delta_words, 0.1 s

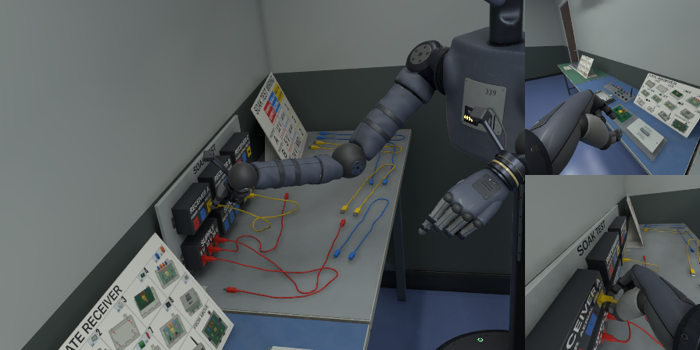R -246 775 1492, -64 74 21, 33 2 94, 3, tips 16 33 125, 16 57 126, 6 45 62, -10 43 56, -22 42 51. L 206 570 908, -61 75 27, 59 21 78, 11, tips 15 -29 124, 15 -65 126, 6 -43 74, -10 -41 66, -22 -39 60. Base. Camera 953, -6 43 90, 99 15 0

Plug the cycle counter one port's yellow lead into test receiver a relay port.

R right 0 tipaway 0 open 2t500498500i500502500m500500500r499499500l501499501 L right 0 open 1t500501500i500500500m500500500r500500499l500500500
